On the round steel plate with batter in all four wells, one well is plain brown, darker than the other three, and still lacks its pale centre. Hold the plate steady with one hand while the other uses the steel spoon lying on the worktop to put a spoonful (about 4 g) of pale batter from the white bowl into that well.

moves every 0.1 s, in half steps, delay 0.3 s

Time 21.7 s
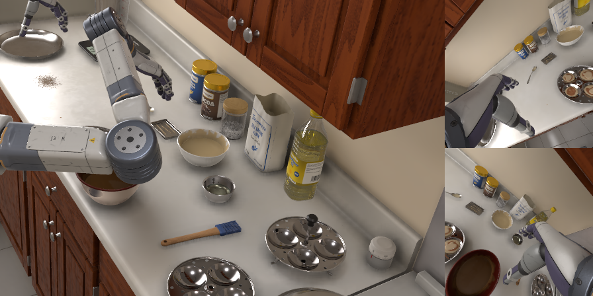C533 R471694593500600500584500554096t515488623i521606624m504606625r487607622l472604602e477675505 L397695671500600500416500446096t515512623i521394624m504394625r487393622l472396602e295652679

hold
B500498496
B500493484
B500487468
B500480453
B501475441
B502470432
B503469429
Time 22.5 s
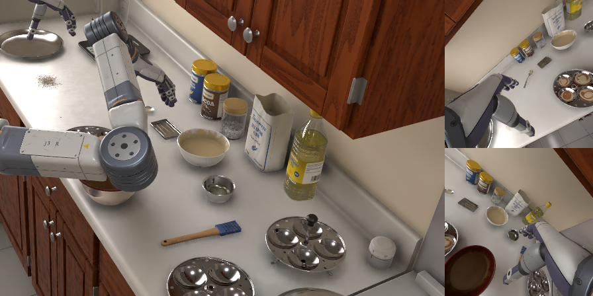C533 R475694583500600500587500549096t515488623i521606624m504606625r487607622l472604602e476675497 L405695666500600500413500451096t515512623i521394624m504394625r487393622l472396602e302652679

B505469428
B506472432
B507476440
B507481451
B505486464
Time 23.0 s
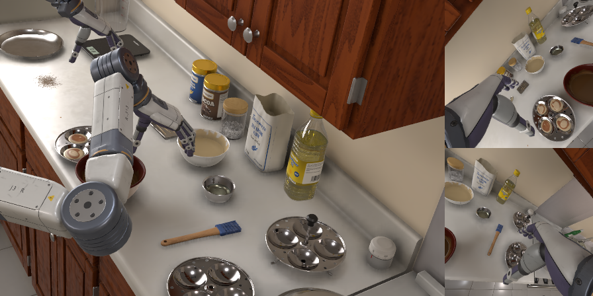C533 R488694536500600500597500526096t515488623i521606624m504606625r487607622l472604602e467675455 L441695633500600500403500474096t515512623i521394624m504394625r487393622l472396602e343652674

B503493480
hold
hold
hold
hold
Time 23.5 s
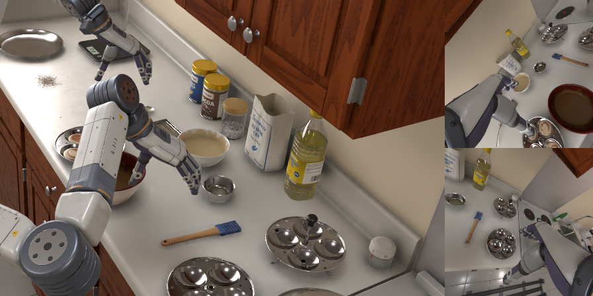C533 R491694511500600501599500512096t515488623i521606624m504606625r487607622l472604602e457675431 L458695614500600501401500488096t515512623i521394624m504394625r487393622l472396602e370652666

hold
hold
hold
hold
hold
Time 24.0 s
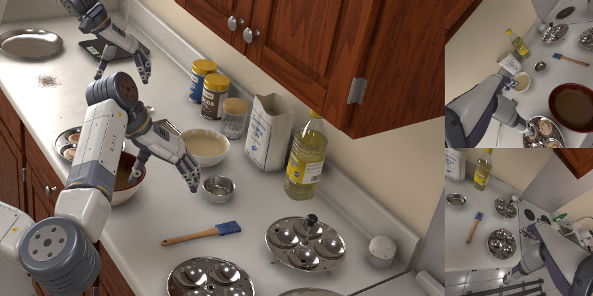C533 R491694512500600500599500513096t515488623i521606624m504606625r487607622l472604602e457675431 L457695615500600500401500487096t515512623i521394624m504394625r487393622l472396602e369652667

hold
hold
hold
Re499498497 L500502500e502496501
Re499494497 Le501492503
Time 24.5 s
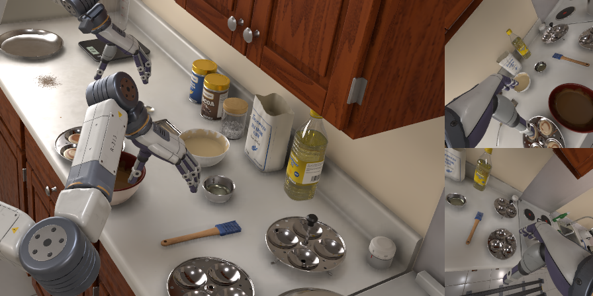C533 R491694512500600500599500513096t515488623i521606624m504606625r487607622l472604602e457675431 L457695615500600500401500487096t515512623i521394624m504394625r487393622l472396602e370652667

R500502500e500490496 Le503490504
Re498490495 Le503488504
Re498488495 Le504484505
Re498484495 Le503482506
Re498482495 Le503480506
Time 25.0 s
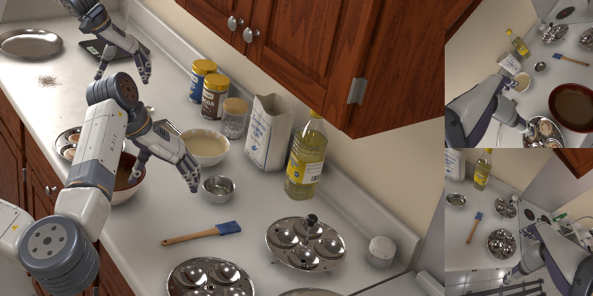C533 R491694512500600500599500513096t515488623i521606624m504606625r487607622l472604602e457674430 L458695615500600500401500487096t515512623i521394624m504394625r487393622l472396602e370650667

Re497482494 Le503478506
R500502500e497480494 Le506476505
Re497480494 Le506474505
Re497480494 Le506472505
Re497480494 Le506472505
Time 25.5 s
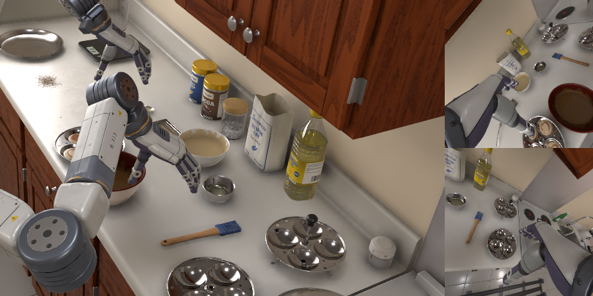C533 R491694512500600500599500513096t515488623i521606624m504606625r487607622l472604602e457670429 L458695615500600500401500487096t515512623i521394624m504394625r487393622l472396602e371646668

Re497478494 Le507470504
Re496478495 Le507472504
Re496480495 Le507472504
Re497480496 Le509470505
Re496478495 Le510466503
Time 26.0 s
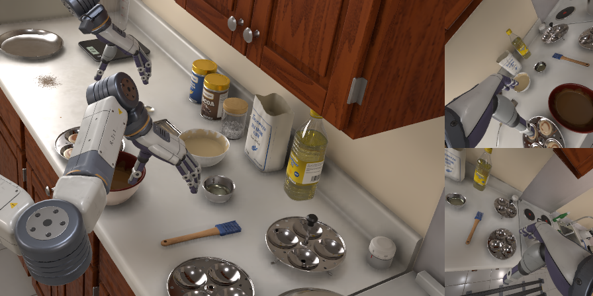C533 R491694512500600500599500513096t515488623i521606624m504606625r487607622l472604602e456664428 L458695615500600500401500487096t515512623i521394624m504394625r487393622l472396602e373639669

Re496476495 Le510466503
R500500500e496478495 Le511468501
Re496480498 Le511470501
Re496482498 Le511470501
Re496480498 L500498500e512470502
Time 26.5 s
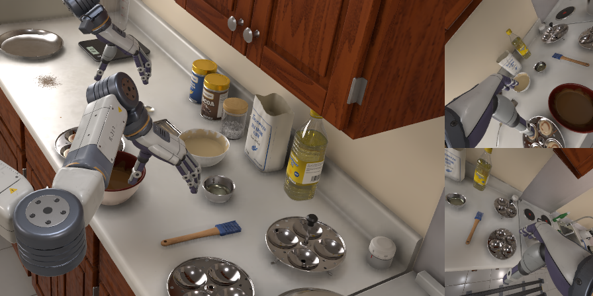C533 R491695512500600500599500513096t515488623i521606624m504606625r487607622l472604602e455659427 L458695615500600500401500487096t515512623i521394624m504394625r487393622l472396602e375630670

R500498500e496484498 Le511476501
Re498488499 Le506484501
Re498494499 Le504492500
L500498500
hold
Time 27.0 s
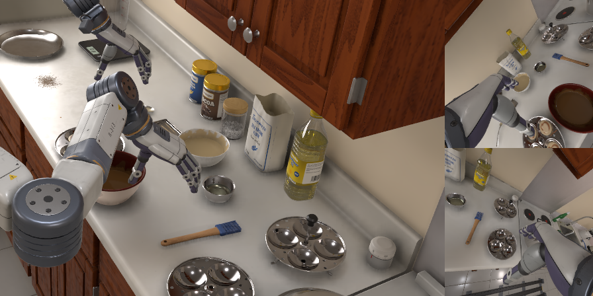C533 R491694512500600500599500513096t515488623i521606624m504606625r487607622l472604602e454654426 L458695615500600500401500487096t515512623i521394624m504394625r487393622l472396602e378623671

hold
hold
R491504509501498498500t500505501i500495501m500494500r500494500l500496502 L500504509500496500500t500495501i500505501m500506500r500506500l500504502
R482510522503494495500t500512501i500488501m500488500r500488500l500491505 L498512521498492499500t500489501i500512501m500512500r500512500l500509505
R464520542506488492500i500486501m500488500r500488500l500492504 L498522539496486498500t500489501i500514501m500512500r500512500
R449528559508482489500t500513500i500489500m500488500r500488500l500494503 L496530555497482496500t500487500i500512500m500512500r500512500l501506503
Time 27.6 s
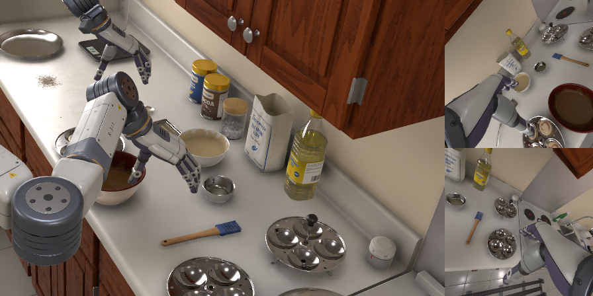C533 R491694512500600500599500513096t515488623i521605624m504606625r487607622l472604602e454653426 L458695615500600500401500487096t515512623i521395624m504394625r487393622l472396602e378622671

R434538574509478487500t500512500i500489500m500488500r500488500l501492503 L495536565497478496500t500488500i500511500m500512500r500512500l501508503
R430540583510476485500t500513500i500489500m500488500r500488500l501492502e520542549 L495540570496476495500t500488500i500511500m500512500r500512500l501510502e429664497
R430542583510476485500t500513500i500489500m500488500r500488500l500490502e519546555 L496544572495474497500t500487500i500511500m500512500r500512500l500510502e433666481
R431542581510476485500t500511500i500489500m500488500r500488500l500487500e515550557 L493548578496472498500t500489500i500512500m500512500r500512500l500513500e440626473
R432542579512476486500t500510500i500488500m500488500r500488500l500488500e512556560 L492548579497470496500t500490500i500512500m500512500r500512500l500512500e448584471
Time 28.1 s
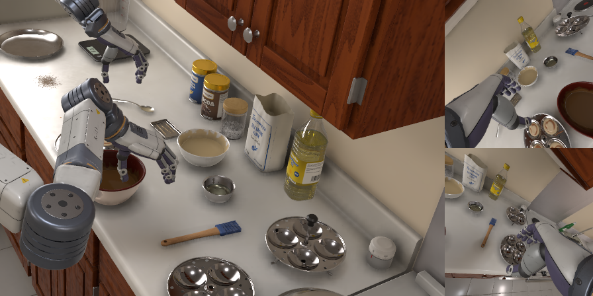C533 R479701526509599507596490526064t515507624i521586626m504587625r488587622l472592608e456660431 L457702627503600498404502473064t515493624i521415626m504413625r488413622l473408608e369639673

R433540576512476486500t500509500i500487500m500488500r500488500l500489500e506556562 L493548578497470496500t500491500i500511500m500511500r500511500l500511500
R433542578512476486500t500509500i500492500m500489500r500493500l500488500e503556564 L494546580496472495500t500491500i500506500m500505500r500505500l500504500
R434540579510478485500t500509500i500494500m500495500r500495500l500493500e499556567 L496546581496472495500t500497500i500503500m500504500r500504500l500505500
R433542580510478485500t500503500i500497500m500497500r500496500l500495500e495554570 L494548580496470495500t500496500l500504500
R432542579511476483500t500504500l500497500e491552570 L495548579496470495500t500497499i500503499m500502499
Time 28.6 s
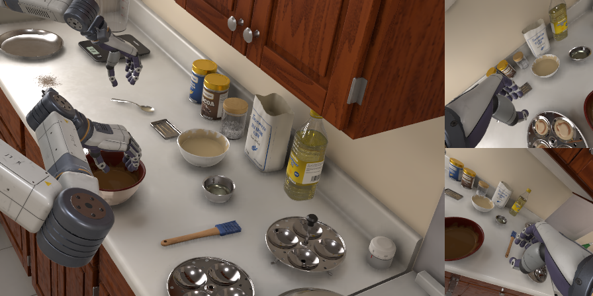C533 R462712547519596519586474544030t515523624i521567626m504568626r488568622l473574609e460673446 L456714646506600494414503450030t515477625i521432626m504431625r488431622l473427609e354668667

R432542579513476484500t500504499i500496499m500497499e486550570 L494546576496472495500t500498500i500501500m500501500
R431542581512476486500t500502500i500499500m500499500e482548569 L494544576497474496500
R432542579512476486500e478544568 L494544576497472496500i500499500
R432544579510476485500e476540568 L495546579496472495500
R434542579510476485500e475536566 L495546579496472495500
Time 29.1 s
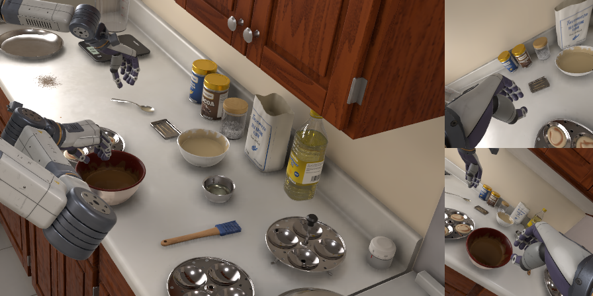C533 R444723570527590534570457558015t515532624i521561625m504562625r488563622l473565609e458689468 L454727669512599492430503428023t515472624i521435626m504434625r488434622l473431609e348678662

R436540579510476485500e462546557 L496546577496472495500
R435542577512476486500e451554547 L496544572497474496500
R435544577512476486500e443556540 L494544567496478498500
R445544571509480487500e441550535 L495542561498484499500
R458546564508484489500e441548526 L497542553498488499500
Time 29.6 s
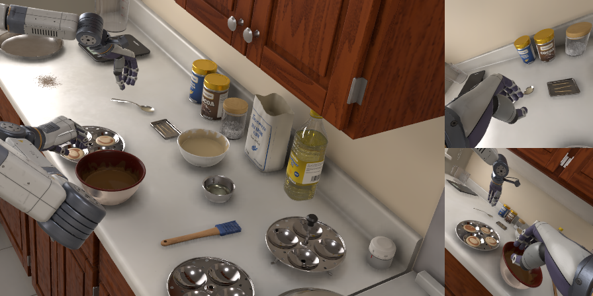C533 R429733589530583546552445565017t515531624i521562626m504563625r488563622l473565609e452697481 L454737686517598491448501414023t515472625i521434625m504434625r488434622l473431609e349683660

R479552552505488494500e440548512 L497540546
R498556542504494497500e439546500 L499538538501496498500
R511558531e443538497 L499534533
R513552523e451530499 L499530529
R511538517e462522499 L498522521
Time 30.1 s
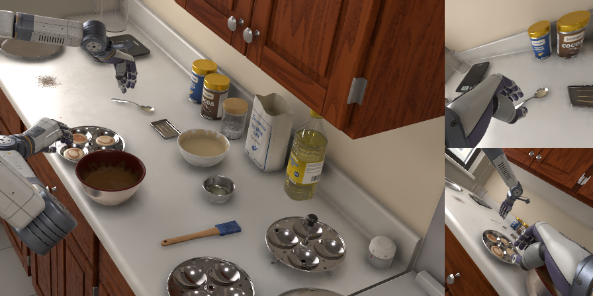C533 R418744606530577556536436568017t515531624i521562626m504563625r488563622l473565609e437710490 L453748700519598491458500409023t515472625i521434625m504434625r488434622l473431609e354687659

R508524511e473514500 L498516512
R504512505e487506500 L499508506
Re496502498
hold
hold
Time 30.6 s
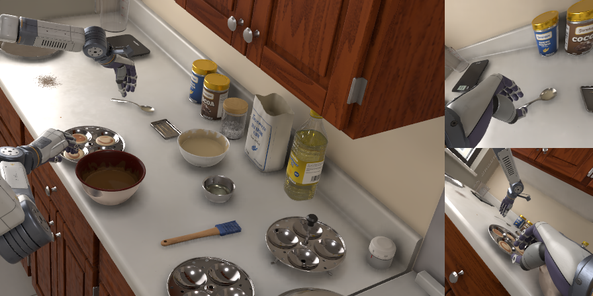C533 R420755611530577557536436568017t515531624i521562626m504563625r488563622l473565609e426717490 L452754706519598492459501409023t515472625i521434625m504434625r488434622l473431609e357689658

hold
R503504504e493504501 L500506500
R503508508e484508501 L500514500
R505514512e474512502 L500526500
R508520515e468514506 L500532500
R508520515e469512507 L500532500
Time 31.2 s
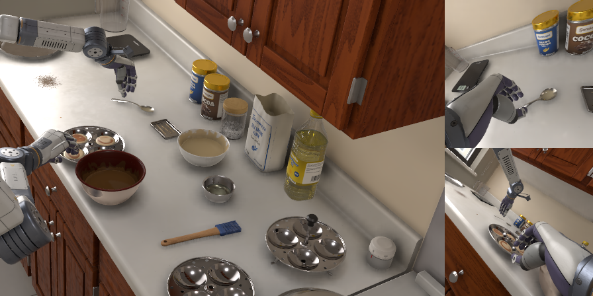C533 R420755611530577557536436568017t515531624i521562626m504563625r488563622l473565609e425718490 L452755706519598492459501409023t515472625i521434625m504434625r488434622l473431609e357690658

R507518513e474510507 L501528498
R504512509e480506503 L500520500
R504508505e482506500 L500512500
R501502503
hold
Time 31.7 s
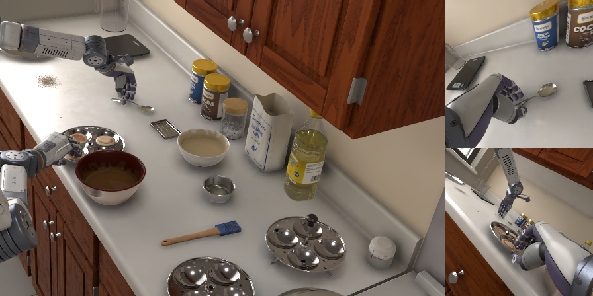C533 R422759614530577557536436568017t515531624i521562626m504563625r488563622l473565609e418721491 L452762706519598492459501409023t515472625i521434625m504434625r488434622l473431609e359693656

L500504500m500499500
hold
hold
R500502500t500505500i500494500m500495500r500495500l500495500e492504498 L500502500t500494500i500504500m500504501r500504500l500505500
R502504501e486506497 L500500500
R500506500t500505500i500493500m500494500r500494500l500495500 Li500504500m500504500r500505500l500505500
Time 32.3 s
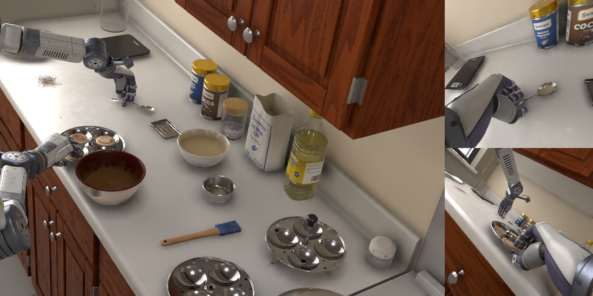C533 R422760615530577557536436568017t515531624i521562626m504563625r488563622l473565609e415721491 L453763706519598493459501409023t515472625i521434625m504435625r488434621l473431609e359694655

Rt500505500i500493500m500494500r500494500l500495500 Lt500495500i500505500m500505500r500505500l500506500
R500500500t500505500i500494500m500494500r500494500l500495500 Lt500495500m500505500r500505500l500506500
Rt500505500i500496499m500494500r500494500l500495500 L500500500t500495500i500505500m500505500r500505500l500506500
Rt500502499i500495498m500499499r500493500l500492500 Lt500495500i500505500m500505500r500505500l500506500
Rt501507497i500494498m500499498 Lt500499500i500502500m500501500r500505500
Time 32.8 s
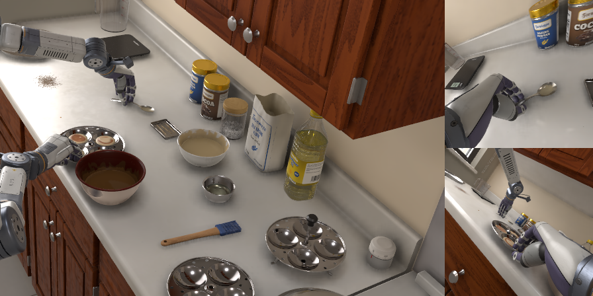C533 R422761615530577557536436568002t515538625i521554627m504554626r487554622l472557609e413722491 L453763706519598492459501409008t515464625i521441625m504442625r488441622l472440609e359694655

Rt501512495i499494498m500499498r500498499 Lt500494498i500502499
Rt501515495m500498499r500498499 Lt501489496i500503498m500501499r500501500
L500498500t501486495i500505498m500502499r500501499
Ri500494498 L500494500r500502499
Rt501512496 L502484501t500489496i499508497m500504498l500501500
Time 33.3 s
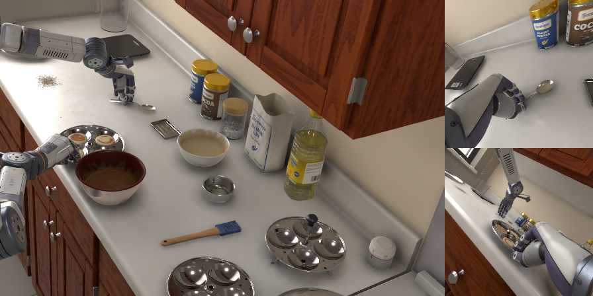C533 R423761615530577557536436568000t515537624i521551626m504552624r487550622l472549609e414722491 L453763706519598492459501409005t516463625i521443626m504444626r487446622l472446609e359694655

L502476501i499509497r500501499
L502466501t499489496
L500460500
Rr501496498 L500466500
L500476500
